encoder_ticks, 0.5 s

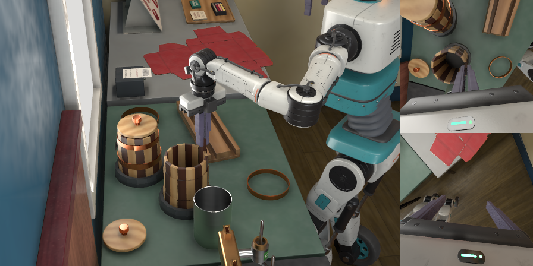R joints -17 130 25 114 -54 77 -145, 381 -318 322, 0 0 -100, 0 -100 0, 128. L joints 92 109 -88 111 91 -94 -13, 271 547 207, 0 0 -100, -27 -96 0, 7. Torso joints 380. Base. Camera -516 1555 1130, 51 -64 -57, -78 -62 0
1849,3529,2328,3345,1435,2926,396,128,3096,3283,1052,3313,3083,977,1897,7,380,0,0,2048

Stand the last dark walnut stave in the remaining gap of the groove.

1849,3528,2327,3346,1434,2925,396,128,3075,3284,1018,3315,3070,1030,1898,0,380,0,0,2048
